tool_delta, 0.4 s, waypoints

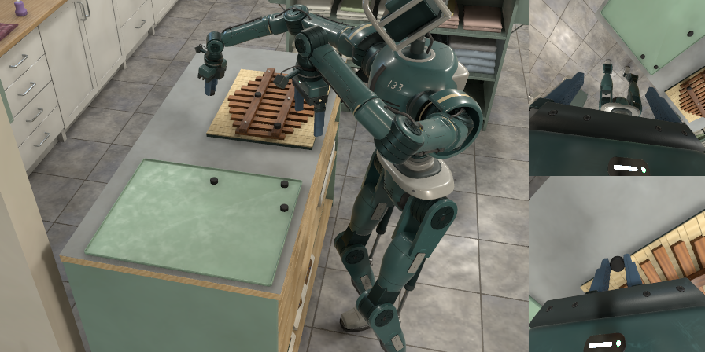R -217 1195 1985, -15 98 11, 57 0 82, 25. L 98 850 1272, 0 100 0, -34 0 94, 110. Base. Camera 1297, -1 63 78, 100 1 0

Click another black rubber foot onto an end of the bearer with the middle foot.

R500499499501501500475 L500499500500500500500 B478472484
